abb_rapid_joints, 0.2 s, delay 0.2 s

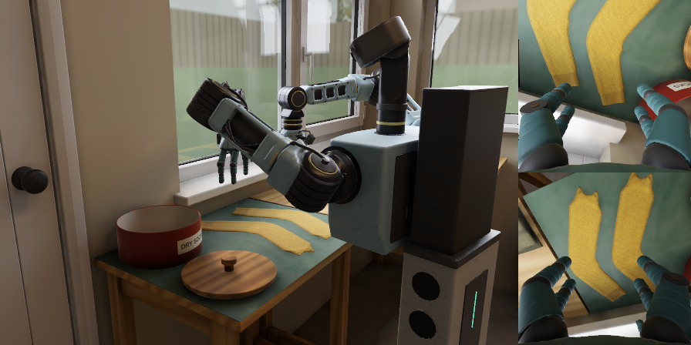R joints 128 23 -105 104 123 -83 -10, 392 -34 170, 1 0 -100, 10 100 0, 89, tips 19 -53 131, 19 52 131, -19 52 131, -19 -52 131. L joints 124 19 -116 77 124 -85 -9, 517 83 164, 0 -1 -100, -52 85 -1, 89, tips 19 52 131, 19 -53 131, -19 -53 131, -19 54 131. Torso joints 548. Base. Camera -448 830 466, 73 -64 -24, -66 -75 -1
T_ROB_R: MoveAbsJ [127.7,23.5,-105.3,104.5,123.2,-83.4,-10.2], vmax, fine, tool0;
T_ROB_R: g_MoveTo 88.8;
T_ROB_R: Set_thumb [18.6,-52.7,131.2];
T_ROB_R: Set_index [18.6,52.2,131.2];
T_ROB_R: Set_middle [-18.6,52.2,131.2];
T_ROB_R: Set_ring [-18.6,-52.2,131.2];
T_ROB_L: MoveAbsJ [124.0,18.8,-116.2,77.4,124.4,-84.7,-9.0], vmax, fine, tool0;
T_ROB_L: g_MoveTo 88.9;
T_ROB_L: Set_thumb [18.6,51.9,131.2];
T_ROB_L: Set_index [18.6,-53.2,131.4];
T_ROB_L: Set_middle [-18.6,-53.2,131.4];
T_ROB_L: Set_ring [-18.6,54.0,131.4];
Set_torso [548.0];
Set_base [0.0,0.0,0.0];

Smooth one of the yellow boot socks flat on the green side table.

T_ROB_R: MoveAbsJ [127.3,25.5,-106.9,113.1,121.1,-78.5,-2.8], vmax, fine, tool0;
T_ROB_R: g_MoveTo 75.8;
T_ROB_R: Set_thumb [18.6,-45.5,130.9];
T_ROB_R: Set_index [18.6,47.2,131.2];
T_ROB_R: Set_middle [-18.6,47.2,131.2];
T_ROB_R: Set_ring [-18.6,-47.2,131.2];
T_ROB_L: MoveAbsJ [119.3,12.9,-116.0,71.3,123.2,-82.6,-8.9], vmax, fine, tool0;
T_ROB_L: g_MoveTo 72.9;
T_ROB_L: Set_thumb [18.6,44.4,131.2];
T_ROB_L: Set_index [18.6,-42.1,131.4];
T_ROB_L: Set_middle [-18.6,-42.1,131.4];
T_ROB_L: Set_ring [-18.6,46.7,131.4];
